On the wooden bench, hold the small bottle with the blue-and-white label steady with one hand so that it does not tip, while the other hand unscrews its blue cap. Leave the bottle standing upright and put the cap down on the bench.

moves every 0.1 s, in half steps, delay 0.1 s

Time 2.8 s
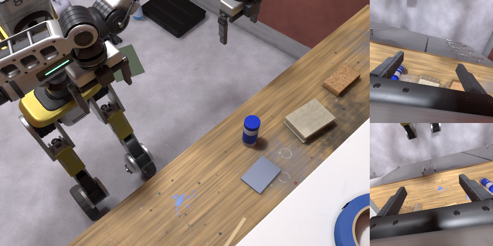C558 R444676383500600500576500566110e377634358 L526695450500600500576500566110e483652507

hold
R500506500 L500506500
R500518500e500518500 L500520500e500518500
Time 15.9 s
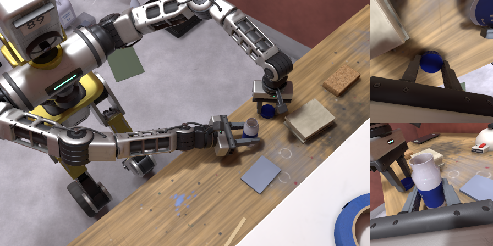C558 R538741393595524518519500402042e417709368 L550751417500600501400500509044e503684470

hold
hold
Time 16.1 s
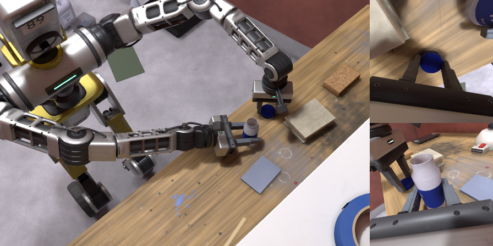C558 R538741393595524518519500402042e417709368 L550751417500600501400500509044e503684470

R500500500500500500522 L500502500500500500518
hold
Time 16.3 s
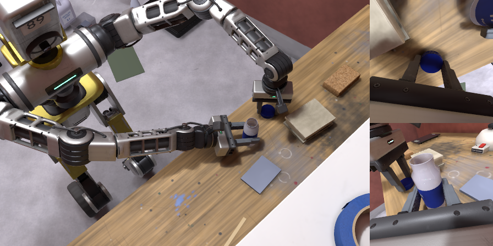C558 R538741393595524518519500402042e417708368 L550751417500600501400500509052e503684470

hold
hold
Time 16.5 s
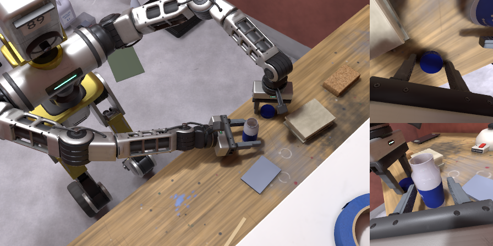C558 R538741393595524518519500402064e417708368 L550751417500600501400500509062e503684470

R490496497500500500509 L500490500500500500504
R473492496 L500474500
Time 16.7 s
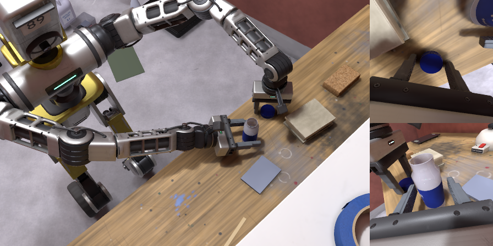C558 R537741393595524518519500402073e417708367 L550751417500600501400500509066e503684470

R452482489500500500517 L500452500500500500506
R433474487 L501436503
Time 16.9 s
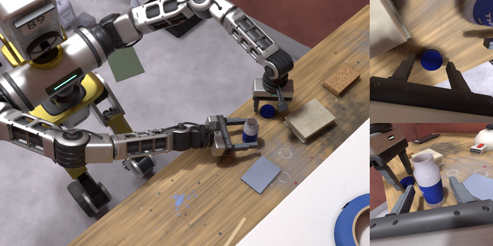C558 R532739392595524518519500402090e414703362 L550746417500600501400500509072e502682470

R425464485 L503428504500500500507
R426456488 L504424506
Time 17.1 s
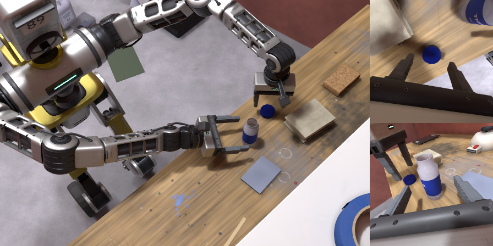C558 R524736390595524518519500402090e409695355 L550738417500600501400500509079e501679470

R436456488 L505432507500500500503
R451462491 L505448507
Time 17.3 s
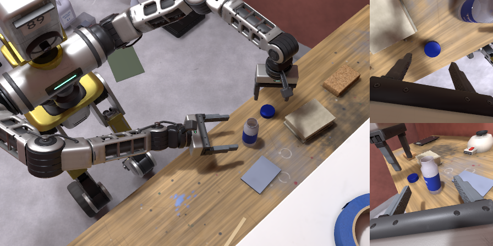C558 R516731389595524518519500402090e404688351 L551730418500600501400500509082e500677469

R471476495 L504468506
R489490499
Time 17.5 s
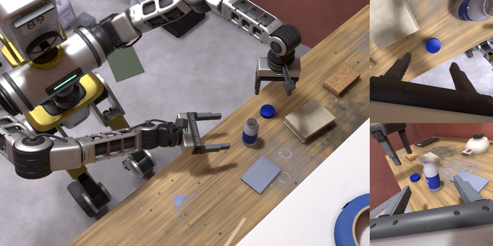C558 R513728388595524518519500402090e402685349 L551726419500600501400500509082e500676469

R498498499
hold
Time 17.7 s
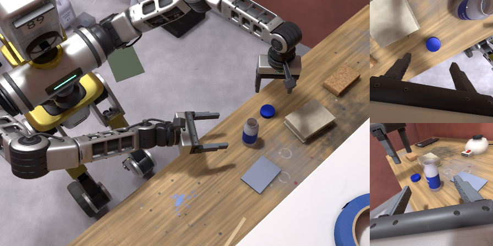C558 R513728388595524518519500402090e401684349 L551726419500600501400500509082e500676469

hold
L500500500
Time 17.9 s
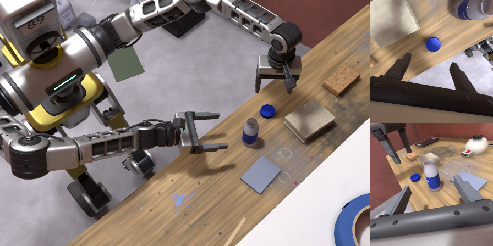C558 R513728388595524518519500402090e401684349 L551726419500600501400500509082e500676469

hold
hold
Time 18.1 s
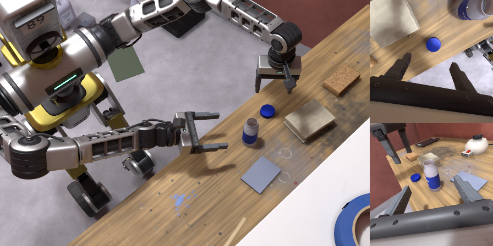C558 R513728388595524518519500402090e401684349 L551726419500600501400500509082e500676469

hold
hold
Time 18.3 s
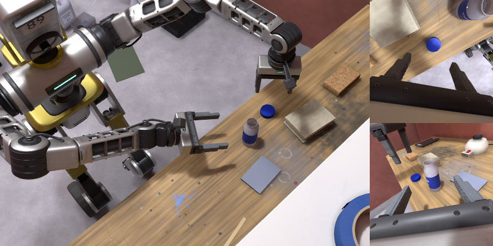C558 R513728388595524518519500402090e401684349 L551726419500600501400500509082e500676469

hold
hold
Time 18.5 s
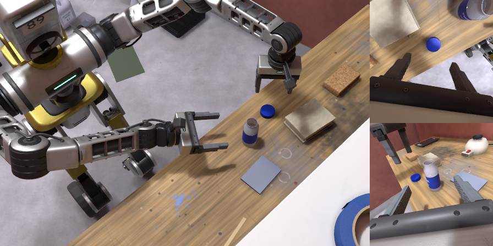C558 R513728388595524518519500402090e401684349 L551726419500600501400500509082e500676469

done
